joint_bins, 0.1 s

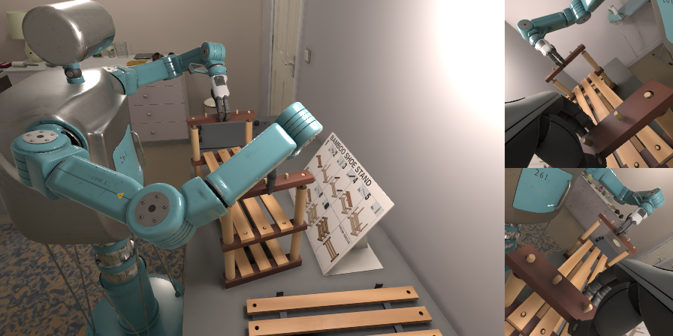R joints 85 39 -54 72 108 -102 -65, 511 -226 341, 2 0 -100, -23 97 -1, 31, tips 17 23 125, 22 69 126, 3 69 125. L joints 86 61 -62 114 108 -74 -23, 420 194 343, 2 -1 -100, -24 97 -1, 31, tips 13 -24 124, 22 -69 125, 4 -70 125. Torso joints 337. Base. Camera 401 -790 767, 11 83 -55, 99 -13 0

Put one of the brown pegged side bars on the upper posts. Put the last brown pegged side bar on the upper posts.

128 128 128 127 128 128 128 43 127 128 127 128 128 128 128 128 128 128 128 128 128 128 128 128 43 129 128 128 128 128 128 128 128 128 128 128 128 128
